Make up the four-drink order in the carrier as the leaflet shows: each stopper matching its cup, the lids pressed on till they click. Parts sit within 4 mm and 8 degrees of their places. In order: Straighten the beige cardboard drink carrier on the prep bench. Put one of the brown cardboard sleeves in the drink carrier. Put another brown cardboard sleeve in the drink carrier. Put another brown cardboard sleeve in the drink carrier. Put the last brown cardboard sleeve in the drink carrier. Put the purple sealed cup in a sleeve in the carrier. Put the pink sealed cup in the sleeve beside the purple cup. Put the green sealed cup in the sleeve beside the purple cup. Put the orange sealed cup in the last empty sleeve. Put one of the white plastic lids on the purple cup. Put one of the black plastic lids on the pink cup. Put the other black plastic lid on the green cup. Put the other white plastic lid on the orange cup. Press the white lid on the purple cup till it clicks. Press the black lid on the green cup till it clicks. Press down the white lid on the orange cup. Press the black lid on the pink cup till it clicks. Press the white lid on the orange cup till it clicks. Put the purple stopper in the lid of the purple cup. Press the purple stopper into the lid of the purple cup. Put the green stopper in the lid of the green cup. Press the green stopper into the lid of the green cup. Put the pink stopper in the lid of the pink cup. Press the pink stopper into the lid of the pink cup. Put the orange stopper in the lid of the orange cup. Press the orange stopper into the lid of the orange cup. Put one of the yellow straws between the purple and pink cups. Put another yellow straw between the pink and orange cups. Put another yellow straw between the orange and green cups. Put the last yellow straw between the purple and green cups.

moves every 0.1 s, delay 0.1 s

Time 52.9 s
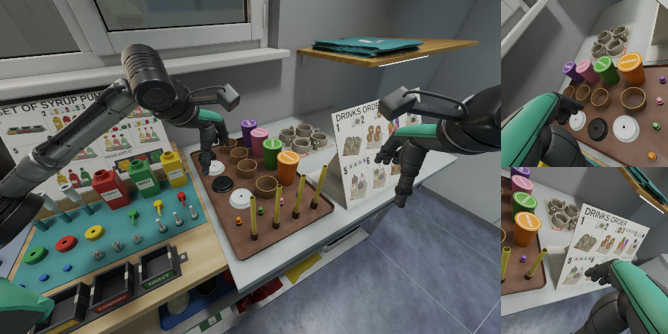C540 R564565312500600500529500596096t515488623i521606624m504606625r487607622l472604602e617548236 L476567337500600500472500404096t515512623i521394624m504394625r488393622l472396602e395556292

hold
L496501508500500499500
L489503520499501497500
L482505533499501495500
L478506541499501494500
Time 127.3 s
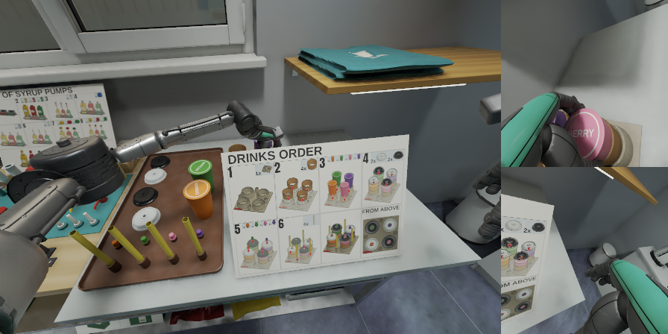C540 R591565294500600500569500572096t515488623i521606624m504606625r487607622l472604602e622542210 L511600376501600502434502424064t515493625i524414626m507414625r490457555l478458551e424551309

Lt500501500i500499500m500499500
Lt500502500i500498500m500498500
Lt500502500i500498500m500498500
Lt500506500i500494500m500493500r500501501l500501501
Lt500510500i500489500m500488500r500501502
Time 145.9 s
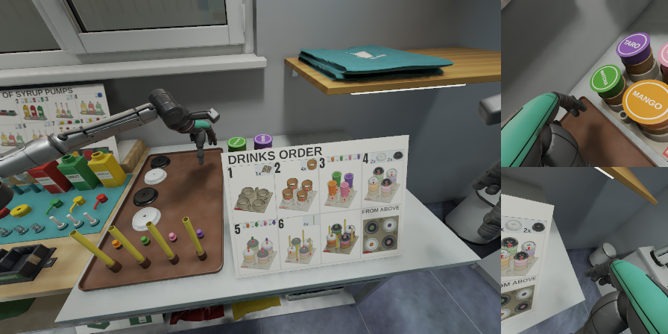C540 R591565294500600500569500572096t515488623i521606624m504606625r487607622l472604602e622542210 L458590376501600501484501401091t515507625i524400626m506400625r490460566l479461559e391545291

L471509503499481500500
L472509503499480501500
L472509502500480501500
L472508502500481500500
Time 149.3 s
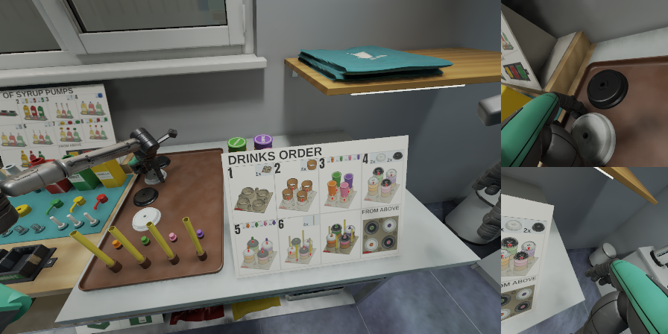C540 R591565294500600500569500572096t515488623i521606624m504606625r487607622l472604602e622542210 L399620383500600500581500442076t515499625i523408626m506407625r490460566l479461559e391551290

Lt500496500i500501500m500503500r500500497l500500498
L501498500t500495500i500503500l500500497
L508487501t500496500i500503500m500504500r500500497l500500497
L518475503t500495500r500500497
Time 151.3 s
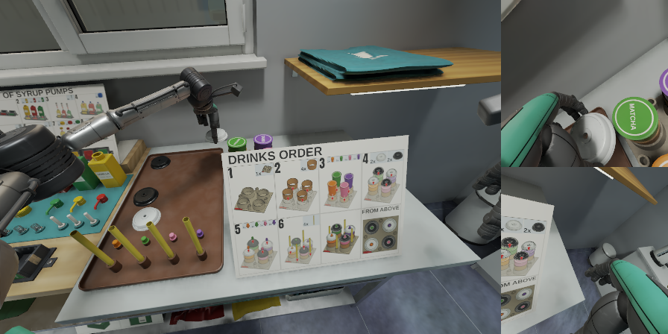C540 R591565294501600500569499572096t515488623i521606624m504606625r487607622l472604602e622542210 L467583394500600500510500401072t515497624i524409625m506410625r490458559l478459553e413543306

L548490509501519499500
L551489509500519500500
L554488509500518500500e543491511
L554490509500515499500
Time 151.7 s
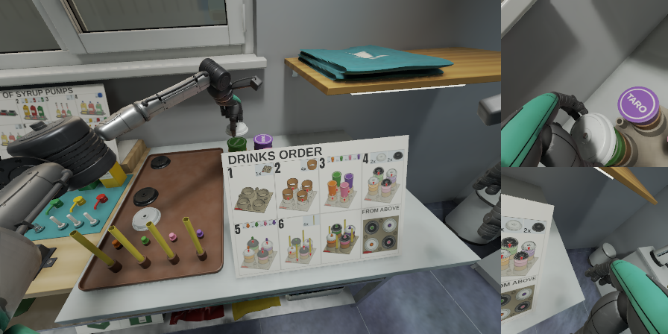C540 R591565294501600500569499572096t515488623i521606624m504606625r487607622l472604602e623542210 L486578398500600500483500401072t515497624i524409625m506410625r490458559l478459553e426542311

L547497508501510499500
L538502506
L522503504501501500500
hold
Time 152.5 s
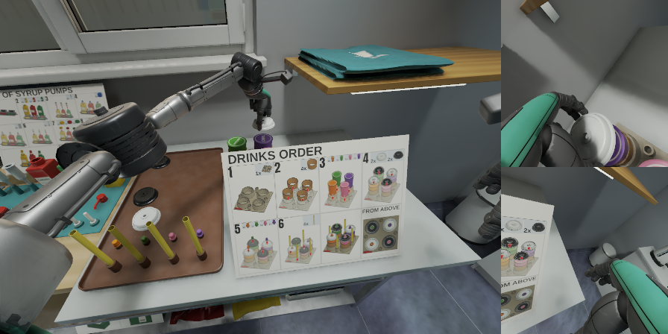C540 R591565294501600500569500572096t515488623i521606624m504606625r487607622l472604602e622542210 L508576401500600500468500405072t515497624i524409625m506410625r490458559l478459553e447539313

L500520502501500501500
L499527502501500502500
L499527502501500502500
L500523501
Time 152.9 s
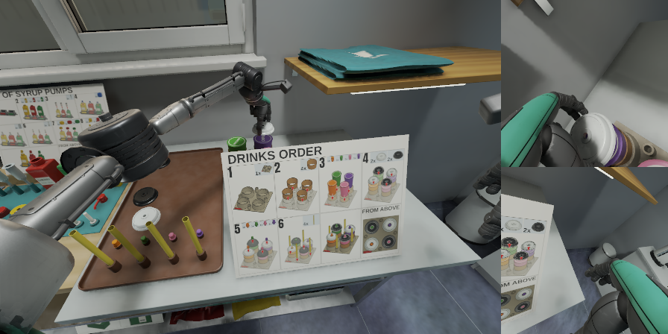C540 R591565294500600500569500572096t515488623i521606624m504606625r487607622l472604602e622542210 L508583402499600501468501405072t515497624i524409625m506410625r490458559l478459553e447542313

L500519500
L500514500
L500511500
L500506500t501493500i499503500m500504499
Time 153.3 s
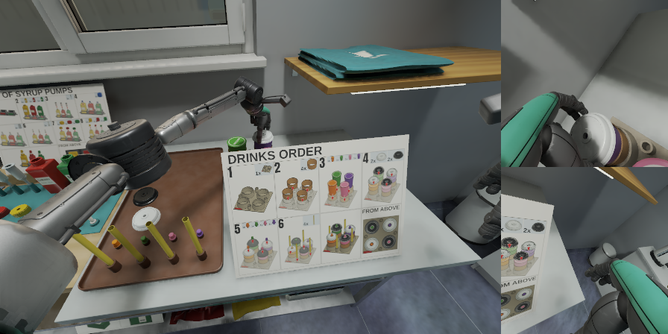C540 R591565294500600500569500572096t515488623i521606624m504606625r487607622l472604602e622542210 L507591402498600502468501405071t515496624i524409625m506410625r490458559l478459553e447546312

L500505500500500501500
hold
hold
Lt501497500i500502500m500501500
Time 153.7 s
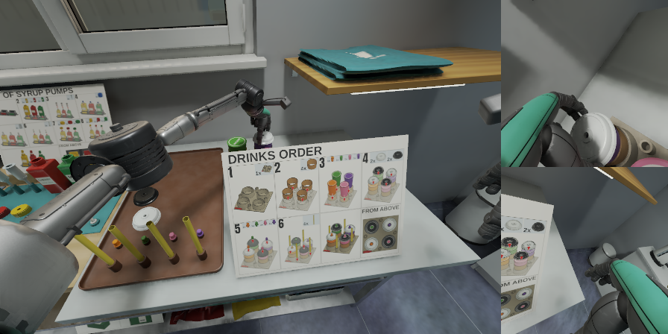C540 R591565294501600500569499572096t515488623i521606624m504606625r487607622l472604602e622542210 L508592403497600502467501405071t515497624i523410625m506411625r490458559l478459553e448546313

Lt500499500i500499500m500499500
Lt500501500m500499500
Lt500501500i500498500m500498500
Lt500502500i500498500m500498500
Lt500502500i500497500m500497500
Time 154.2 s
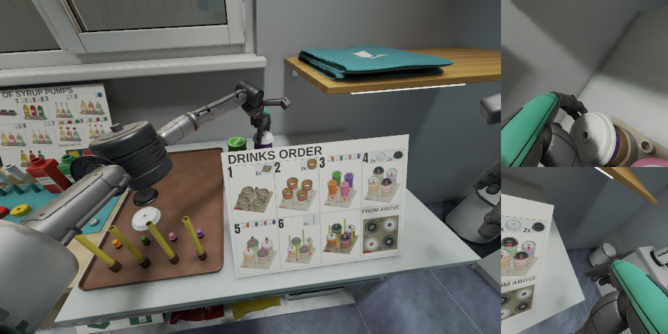C540 R591565294500600500569500572096t515488623i521606624m504606625r487607622l472604602e622542210 L508592403497600502468501405075t515499624i523408625m506409624r490458559l478459553e448546312

Lt500508500i500492500m500491500r500500502l500500502
Lt501509500m500492501
Lt500506500i500497500
Lt500500501r500500502l500500502
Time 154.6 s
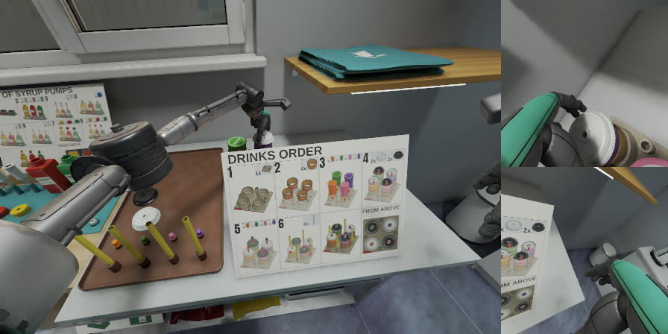C540 R591565293500600500569500572096t515488623i521606624m504606625r487607622l472604602e622542210 L508593402497600502468501405091t515506624i524400625m506401625r490459560l478459555e448547312

L499491499
L499476499r500500502e497487501
L488467498r500500502l500500502
L469471494500499500500
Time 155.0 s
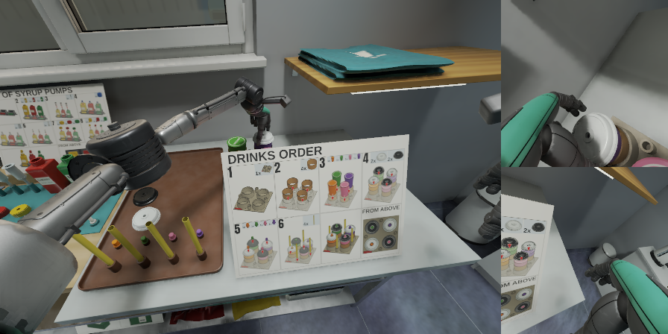C540 R591565293500600500569500572096t515488623i521606624m504606625r487607622l472604602e622542210 L507589402497600502468501405092t515507625i523400625m506400625r490459562l478459557e447545312

L453484491500498499500r500500502
L446494489500497499500r500501502l501502502
L444502487500496500500
L445505486500495500500l501501500e449502484
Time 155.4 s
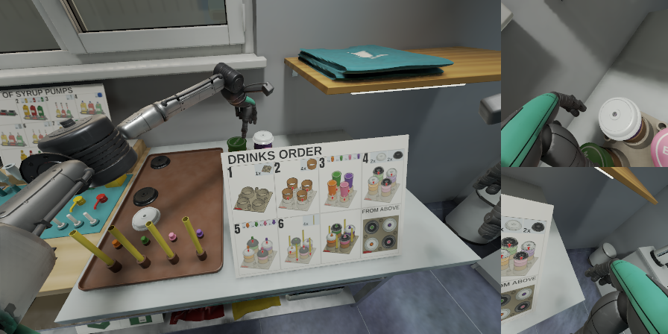C540 R591565294500600500569500572096t515488623i521606624m504606625r487607622l472604602e622542210 L492582399498600502470501405091t515506625i523400625m506400625r490459565l478460559e429543312

L446507484499495500500l501500500e452501481
L447507482499495500500e455501479
L448511481499494500500e458503476
L449513481499494499500
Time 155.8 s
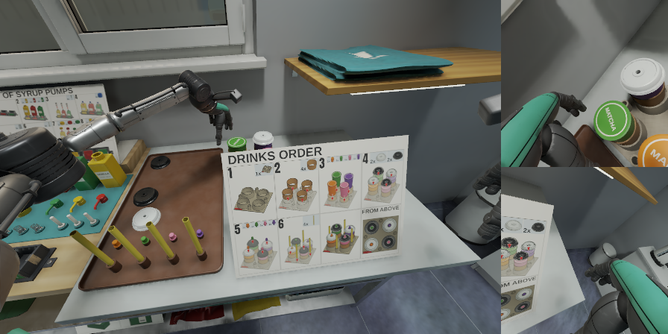C540 R591565294500600500569500572096t515488623i521606624m504606625r487607622l472604602e622542210 L469584393498600502477501403091t515506625i523400625m506400625r490460566l479461560e409544304

L450515481499494499500
L451517479499494500500
L452516478500493500500
L452516476500493500500
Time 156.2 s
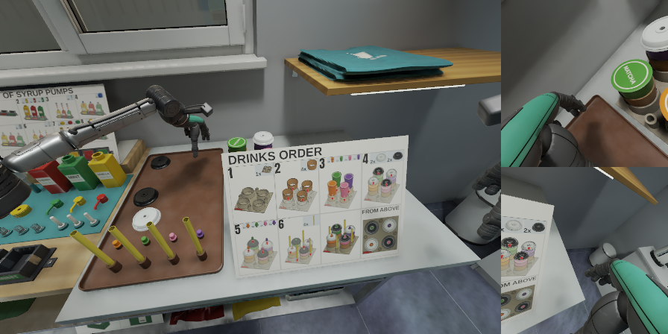C540 R591565294500600500569500572096t515488623i521606624m504606625r487607622l472604602e622542210 L449591385499600501485501401091t515506625i523400625m506400625r490460566l479461560e394546293

L453517475499494500500
L454518474499495500500
L455518473499495500500
L455518472500495500500
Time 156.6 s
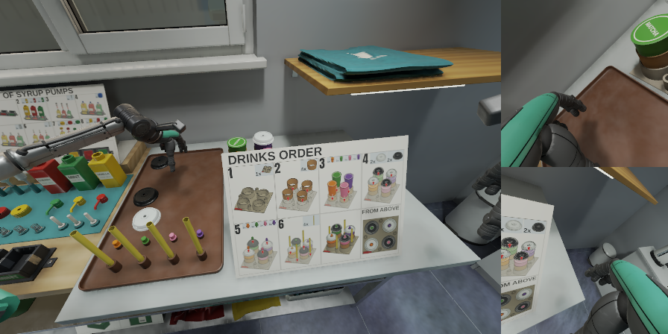C540 R591565294500600500569500572096t515488623i521606624m504606625r487607622l472604602e622542210 L430598375499600501494501400091t515506625i523400625m506400625r490460566l479461560e382544279

L456518472500496500500
L456519471499496500500
L460519472
L466519475
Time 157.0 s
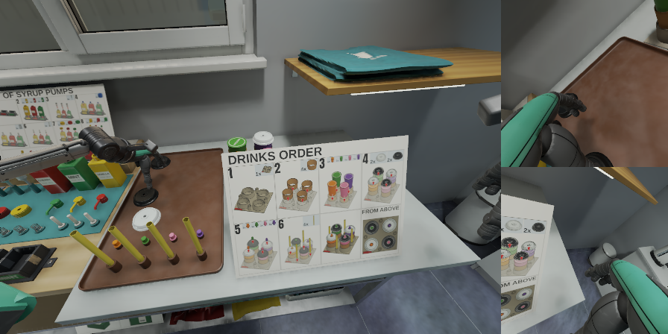C540 R591565294500600500569500572096t515488623i521606624m504606625r487607622l472604602e622542210 L411606364500600500501500400091t515506625i523400625m506400625r490460566l479461560e374539265

L477515482
L489507491
L498502498500500500500
hold
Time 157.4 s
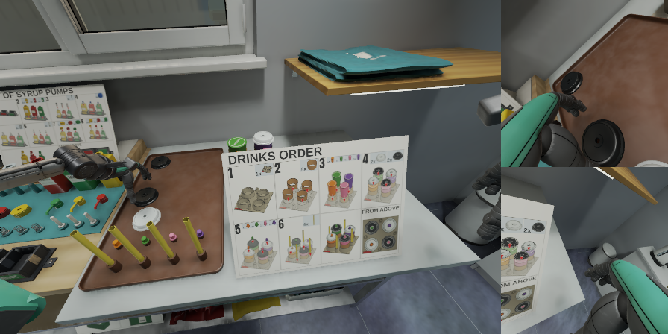C540 R591565294501600500569500572096t515488623i521606624m504606625r487607622l472604602e623542210 L401612356500600500502500400091t515506625i523400625m506400625r490460566l479461560e372536257

hold
L500510500
L501521500
L501524500
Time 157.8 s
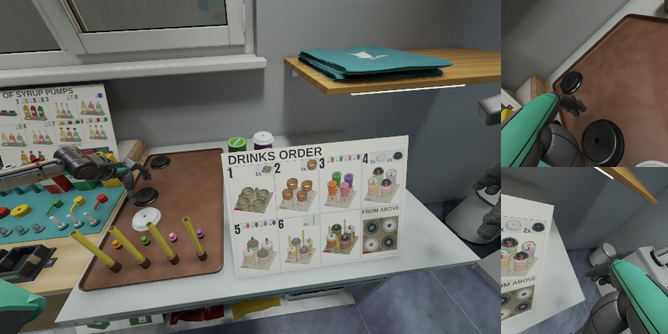C540 R591565294500600500569500572096t515488623i521606624m504606625r487607622l472604602e622542210 L401613356500600500502500400091t515506625i523400625m506400625r490460566l479461560e372536258

L500518500
L500509500
hold
hold
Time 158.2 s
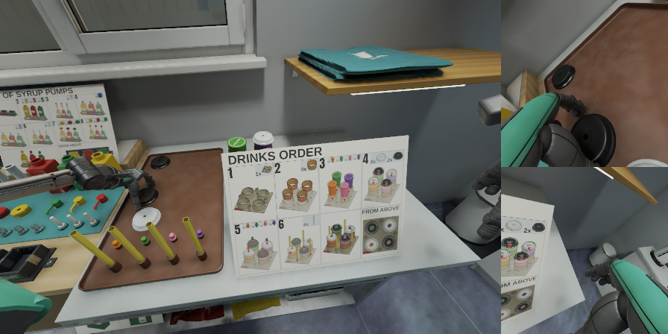C540 R591565294501600500569500572096t515488623i521606624m504606625r487607622l472604602e622542210 L401620356500600500501500400091t515506625i523400625m506400625r490460566l479461560e373538260

hold
Lt500498501i500503501m500502500
Lt500495501i500504501m500503500r500500498l500500498
L501498500r500500497l500500497
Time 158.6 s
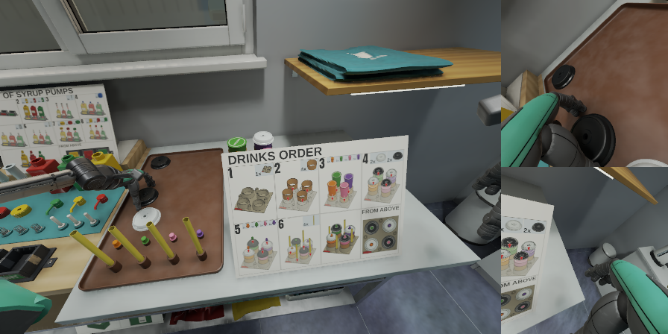C540 R591565294500600500569500572096t515488623i521606624m504606625r487607622l472604602e622542210 L401620356500600500502500400090t515506625i523402626m506400625r490460566l479461560e373538260

L506488503
L514476507r500500497l500500497
L528471513500501500500i500501500r500500497
L538473517500504500500t500505498i500499499m501502500r500500504l500500503
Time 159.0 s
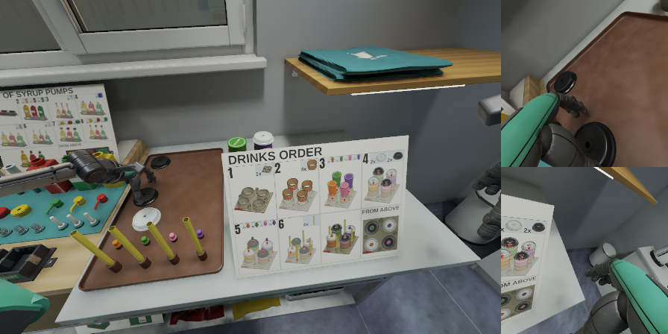C540 R591565294501600500569500572096t515488623i521606624m504606625r487607622l472604602e623542210 L405614358500600500502500400083t515501626i523404626m506402625r491460562l479461556e373537260

L544475518500506500500t500499499i500504499m501508500
L545475518500507500500t500493499i500508500m500510500
L546475516500509499500t500491500i500505500m500505500
L545475515500510499500t500497500i500504500m500503500
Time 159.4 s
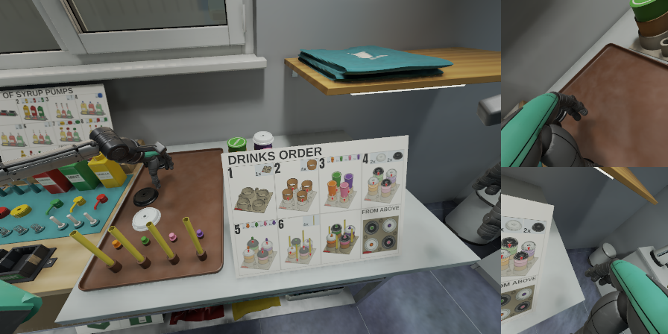C540 R591565294501600500569500572096t515488623i521606624m504606625r487607622l472604602e622542210 L423604365500600500493500400072t515498625i523410626m506411625r491460566l479461559e376541268

L530483510500507500500t500498500
L513493505t500498500i500501500m500503500r499500499
Lt500500499i500501500m500501500r499500500
Lt500499500i500501500m500501500
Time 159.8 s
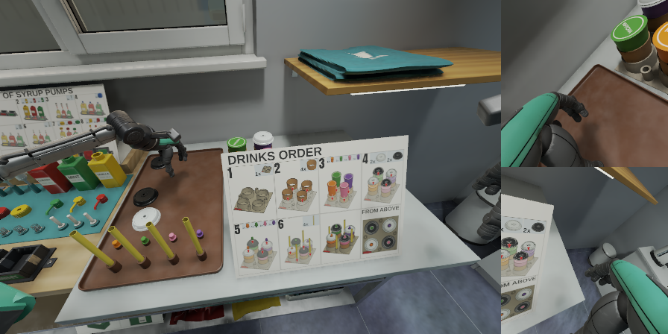C540 R591565294500600500569500572096t515488623i521606624m504606625r487607622l472604602e622542210 L433598369500600500485500401067t515494625i523412625m506413625r490460566l479461559e379544276

L497500498t500498500i500502500m500501500r500500499
L485502494500503500500t500502501i500498501m500498500r500500499
L471506488500506500500t500508500i500491500m500491500r501500500
L459510483500510500500t500512500i500488500m500487500r500500501
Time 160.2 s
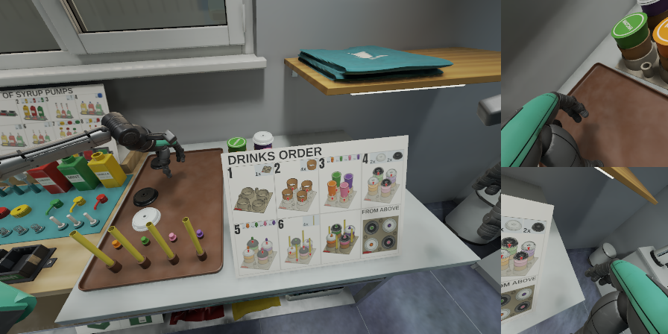C540 R591565294500600500569500572096t515488623i521606624m504606625r487607622l472604602e622542210 L429599367500600500482500402068t515495625i523411626m506412625r490460565l479461559e378543274

L454513481500513500500i500491499
L452517481500514500500
L456520482500513500500
L462521485500510500500
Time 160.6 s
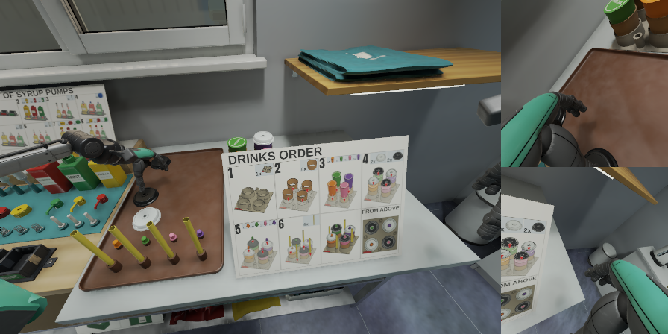C540 R591565294500600500569500572096t515488623i521606624m504606625r487607622l472604602e623542210 L411605360500600500466500406090t515506625i523401625m507401625r490460566l479461559e373538263

L471520488500506500500
L484512494
L494505497500501500500
L500500500
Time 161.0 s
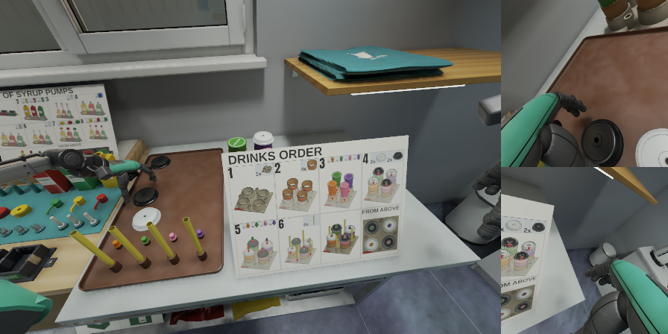C540 R592565294501600500569500572096t515488623i521606624m504606625r487607622l472604602e623542210 L401612356500600500459500409090t515506625i523401625m507400625r490460566l479461559e372535258

hold
hold
L500501500
L500510500
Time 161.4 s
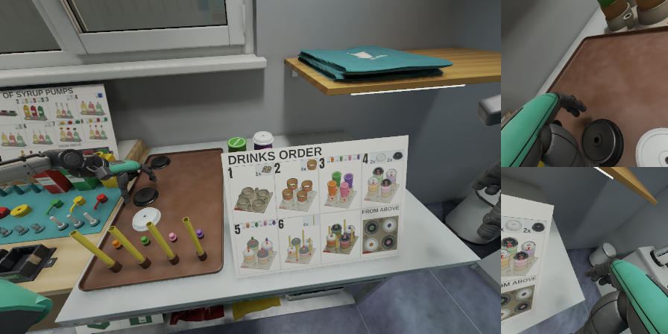C540 R591565294501600500569500572096t515488623i521606624m504606625r487607622l472604602e622542210 L401612356500600500459500409090t515506625i523401625m507400625r490460566l479461559e372535258

L501520500
L501522500
L501516500
L500508500
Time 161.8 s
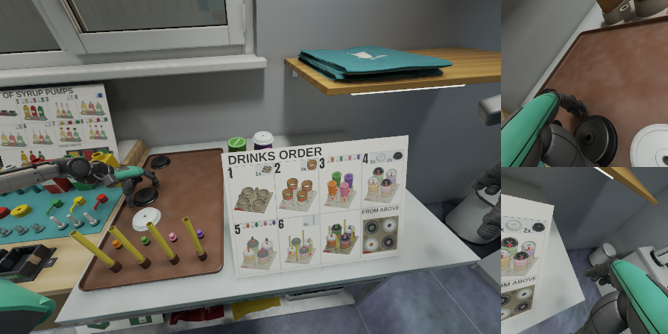C540 R591565294500600500569500572096t515488623i521606624m504606625r487607622l472604602e622542210 L401619356500600500459500409090t515506625i523401625m507400625r490460566l479461559e373537260

L500503499
hold
hold
Lt500499500i500504500m500502500
Lt500493500i500509500m500508500
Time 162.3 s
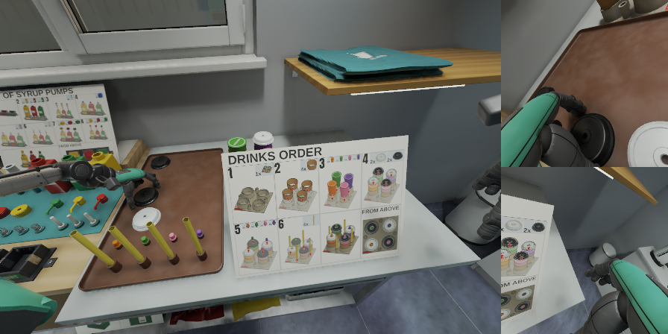C540 R591565294501600500569500572096t515488623i521606624m504606625r487607622l472604602e622542210 L401620356500600500459500409090t515506625i523401625m507400625r490460566l479461559e373537261

Lt500490500i500511500m500512500
Lt500490499i500505500m500505500
Lt500498499i500504500m500505500
Lt500499501m500501500r500500499
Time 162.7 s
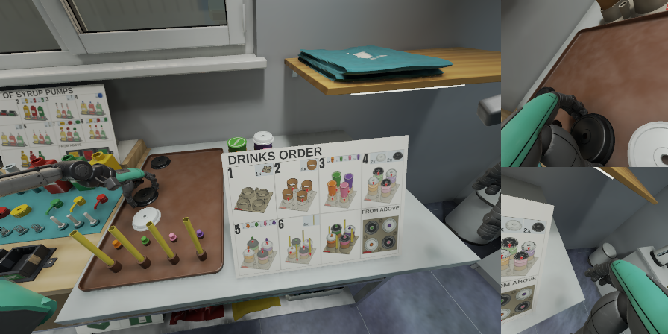C540 R591565294500600500569500572096t515488623i521606624m504606625r487607622l472604602e622542210 L401620356500600500459500409074t515498624i523409625m506409625r490460566l479461559e373537261

Lt500497501m500503499r500500497l500500498
Lm500501500
Lt501493500i500504500m500503500r500500497l501500497
Lr500500497
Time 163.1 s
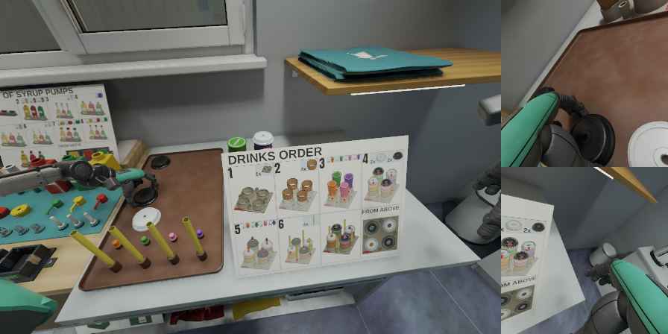C540 R591565294501600500569500572096t515488623i521606624m504606625r487607622l472604602e622542210 L401620356500600500459500409073t515499625i523411625m506410625r490460564l479461558e373537260

Ll501499498
Lr500499498l500499498
Lr500499498
L501497501
L506487503
L513475506
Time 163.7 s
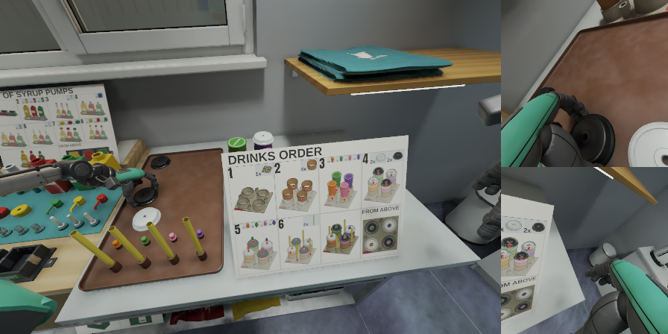C540 R591565294501600500569500572096t515488623i521606624m504606625r487607622l472604602e622542210 L402620356500600500459500409073t515499624i524411625m506411625r490459560l479460554e373537260

L525471512500501500500
L537473516
L544475519500502500500
L545475519500503500500
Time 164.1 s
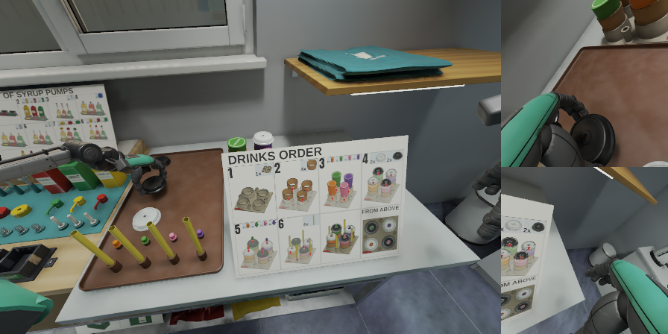C540 R591565294501600500569499572096t515488623i521606624m504606625r487607622l472604602e622542210 L413609361500600500458500409073t515499624i524411625m506411625r490459560l479460554e374538263

L545476517500504500500
L546476516500504500500
L546476514500504500500
L547476514500504500500e517507529
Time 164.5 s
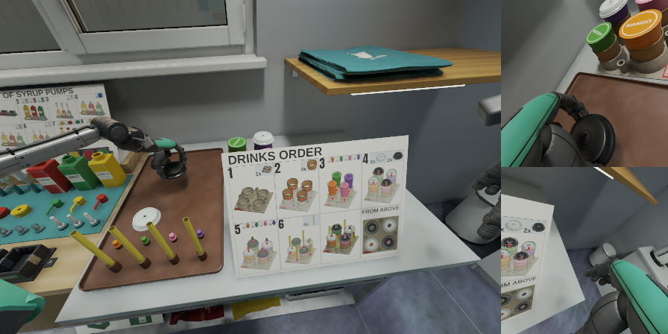C540 R591565294501600500569499572096t515488623i521606624m504606625r487607622l472604602e622542210 L432599368500600500453500412073t515499624i524411625m506411625r490459560l479460554e378543273

L547477513500504500500e518504528
L548477512500505499500
L547478510500505500500
L548478509501505500500
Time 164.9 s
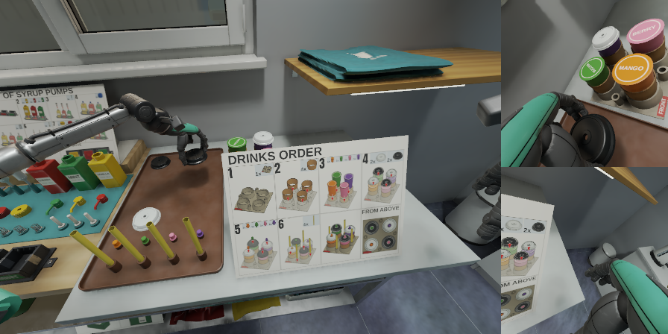C540 R591565294501600500569500572096t515488623i521606624m504606625r487607622l472604602e622542210 L452589373500600500447500415073t515499624i524411625m506411625r490459560l479460554e386545285

L549481508501505500500
L551484507500505499500
L552486506500505499500
L553488505500505500500e534496525
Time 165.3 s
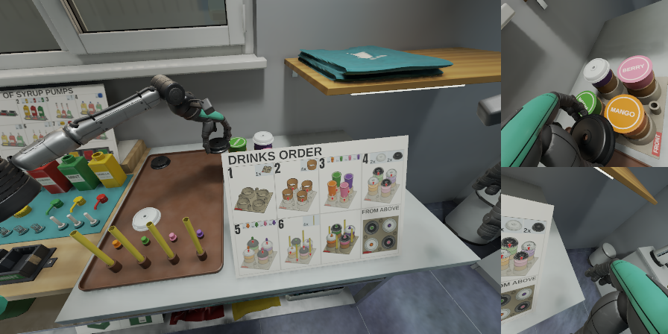C540 R591565294501600500569499572096t515488623i521606624m504606625r487607622l472604602e622542210 L472582376500600500441500419073t515499624i524411625m506411625r490459560l479460554e397547296

L553488504500504500500
L553488502500504500500
L552490500500503500500
L551491500501503500500
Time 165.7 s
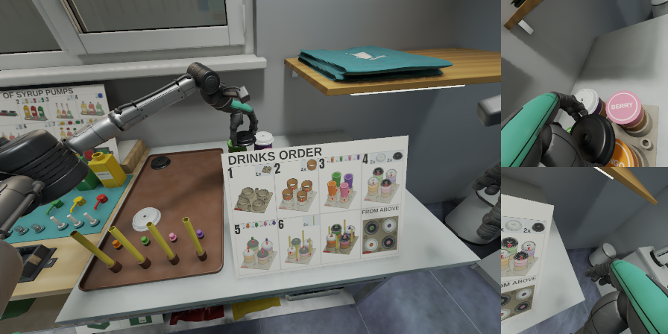C540 R591565294501600500569499572096t515488623i521606624m504606625r487607622l472604602e622542210 L494577377500600499436500423073t515499624i524411625m506411625r490459560l479460554e412546306

L544496499
L535501498
L520503499500500499500
hold
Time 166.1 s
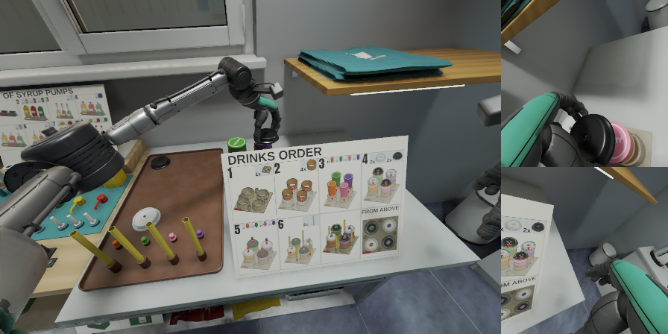C540 R591565294501600500569500572096t515488623i521606624m504606625r487607622l472604602e622542210 L510576377500600500435500424073t515499624i524411625m506411625r490459560l479460554e426545311

hold
L499500499
L500502499
L501510499e498501500
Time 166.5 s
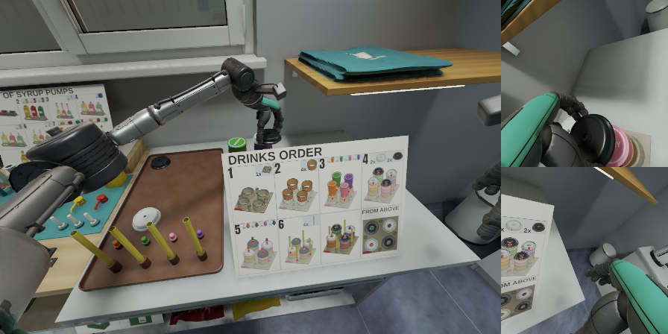C540 R591565294501600500569500572096t515488623i521606624m504606625r487607622l472604602e622542210 L511577377501600500435501424073t515499624i524411625m506411625r490459560l479460554e427545311

L501520498501500501500
L501526498
L501527498501500501500
L501523499
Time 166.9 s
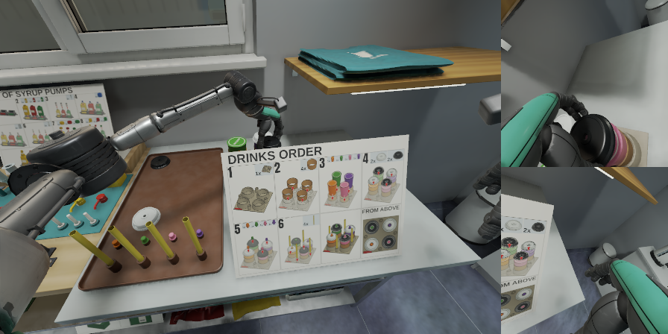C540 R591565294500600500569500572096t515488623i521606624m504606625r487607622l472604602e622542210 L511585376500600501435501424073t515499624i524411625m506411625r490459560l479460554e426547310

L501519499
L500514500t499494501r500499499l500500499
L500512500
L500507500
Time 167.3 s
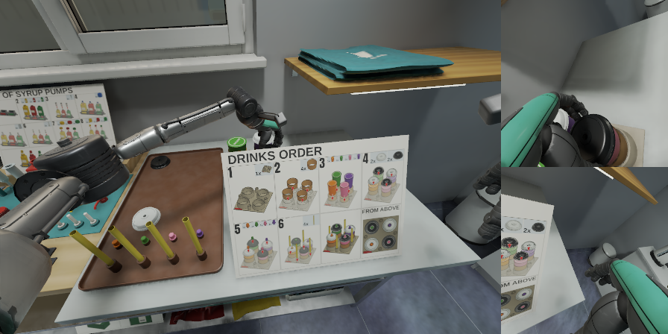C540 R591565294500600500569500572096t515488623i521606624m504606625r487607622l472604602e622542210 L512592376499600501435501424073t515499625i524412625m506411625r490459559l478460554e426551310

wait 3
Lt501496500i500503500
Lt500499500i500501500m500501500
Lt500501500i500499500m500499500
Lt500501500i500498500m500498500
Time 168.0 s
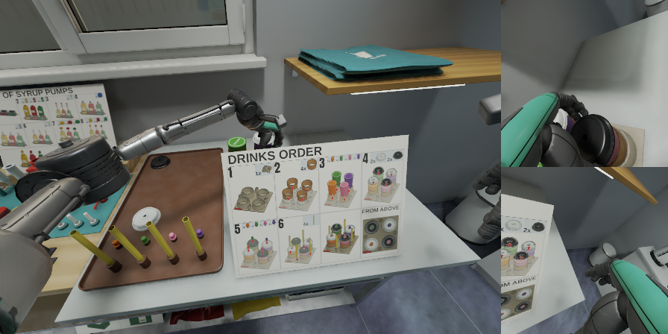C540 R591565294500600500569500572096t515488623i521606624m504606625r487607622l472604602e622542210 L512593376499600502435501424073t514499624i524412625m506411625r490458559l478460554e426551310

Lt500502500i500498500m500498500
Lt500502500i500498500m500498500
Lt500506500i500493500m500493500r500500501l500500501
Lt501507500i500490500m500491500r500502503l500501502
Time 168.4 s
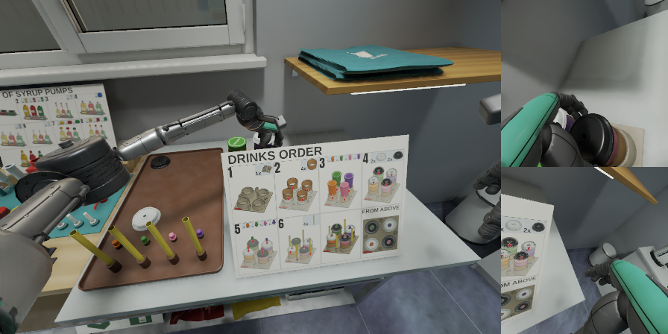C540 R591565294500600500569500572096t515488623i521606624m504606625r487607622l472604602e622542210 L512593376499600502435501424078t514502624i524409625m507408625r490458559l478460554e426551310

Lt501504500i500493500m500493500r500502503l501502503
Lt501500500m500498500r500502503l501502503
L499496500r500500502
L497483501r500500502l500500502
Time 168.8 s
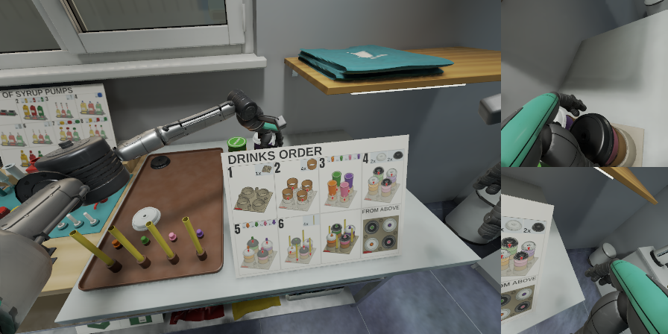C540 R591565294500600500569500572096t515488623i521606624m504606625r487607622l472604602e622542210 L512593376499600502435501424092t515507624i524400625m507400625r490461562l479462557e426551310

L491470502500499500500r500500502
L474469506500496500500e484485497
L457478509500493500500r500500502l500499501e473488492
L446489512500488500500r500499501
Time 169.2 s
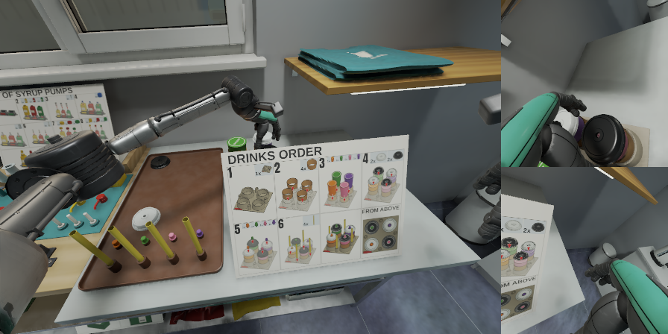C540 R591565294500600500569500572096t515488623i521606624m504606625r487607622l472604602e622542210 L507584377499600502436501423091t515506624i524400625m507400625r490461565l479462558e423548310

L445498512500484500500
L449504512500481500500
L453505511500481500500
L457505510500481500500
